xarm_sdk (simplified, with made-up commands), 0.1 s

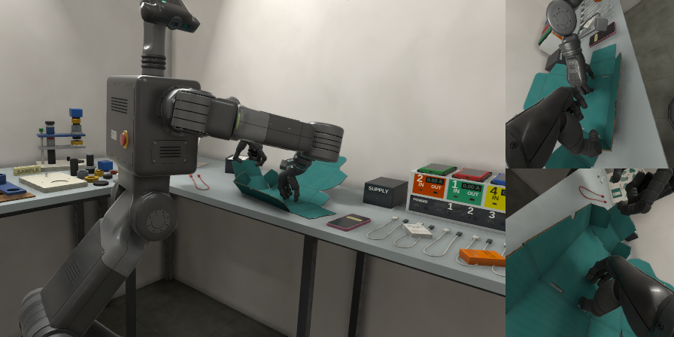R 521 -5 20, 25 0 -97, -7 100 -2, 36, tips 15 21 124, 21 73 125, 4 73 125, -12 73 122, -28 75 109. L 409 113 122, 2 18 -98, -69 71 12, 30, tips 16 -16 107, 16 -77 107, 6 -44 74, -10 -40 66, -22 -39 60. Base. Camera -407 -1064 395, 57 80 -19, 82 -57 5
right.set_servo_cartesian([521.3, -5.0, 20.0, -178.7, 14.4, -175.7])
right.set_gripper_position(322)
right.move_thumb(15.3, 21.3, 124.3)
right.move_index(21.1, 72.7, 125.3)
right.move_middle(4.1, 72.6, 125.5)
right.move_ring(-12.4, 73.2, 121.7)
right.move_little(-27.5, 74.9, 108.9)
left.set_servo_cartesian([409.3, 113.5, 122.0, 173.1, 8.1, -136.9])
left.set_gripper_position(263)
left.move_thumb(16.3, -15.9, 106.9)
left.move_index(16.0, -77.5, 107.2)
left.move_middle(6.3, -43.6, 74.5)
left.move_ring(-10.1, -40.1, 66.4)
left.move_little(-21.6, -39.1, 59.9)
base.move(0.0, 0.0, 0.0)

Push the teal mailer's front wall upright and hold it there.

right.set_servo_cartesian([519.5, -6.2, 9.2, -177.4, 14.0, -175.3])
right.set_gripper_position(373)
right.move_thumb(15.4, 21.2, 124.3)
right.move_index(22.5, 83.5, 126.6)
right.move_middle(4.1, 72.8, 125.5)
right.move_ring(-12.4, 73.1, 121.7)
right.move_little(-27.5, 75.6, 108.9)
left.set_servo_cartesian([409.9, 113.7, 121.7, 173.1, 8.1, -136.9])
left.set_gripper_position(350)
left.move_thumb(17.8, -7.4, 118.5)
left.move_index(17.0, -89.6, 120.9)
left.move_middle(4.8, -50.1, 96.5)
left.move_ring(-10.6, -40.1, 81.4)
left.move_little(-20.1, -37.1, 66.9)
base.move(-0.2, 0.1, 0.0)
